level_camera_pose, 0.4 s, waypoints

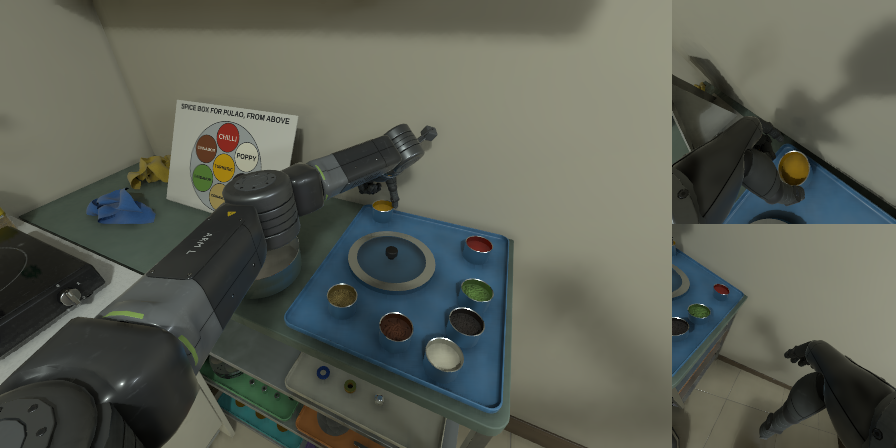R 392 265 119, 0 100 0, 56 0 83, 96, tips 15 -12 123, 21 106 124, 4 106 125, -13 107 122, -28 104 102. L 112 423 684, 21 97 15, 58 0 -81, 51, tips 15 -2 125, 15 -92 125, 6 -44 75, -10 -40 66, -21 -39 60. Base. Camera 498, -1 60 80, 100 2 0
R598566280500600500556500583096t500500500i500500500m500500500r500500500l500500500 L528606421521597515558500419051t500500500i500500500m500500500r500500500l500500500 B500500500

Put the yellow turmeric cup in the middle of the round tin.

L528611421521597515558500419045t500496500i500505500
